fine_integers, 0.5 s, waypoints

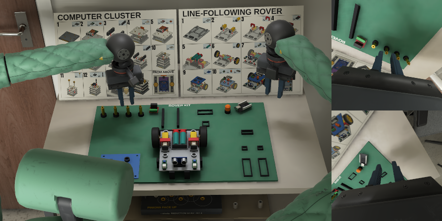R 850 -348 119, 0 0 -100, -32 -95 0, 30. L 790 121 70, 0 0 -100, -44 90 0, 22. Camera -556 -355 1190, 75 19 -64, 21 -98 -4
85048,-34825,11911,30982,-5048,-18,2963,79033,12059,7044,7065,-30608,34,2200

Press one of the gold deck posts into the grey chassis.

85067,-34819,11888,30981,-5048,-27,2963,79115,12068,4351,7061,-30598,47,2200
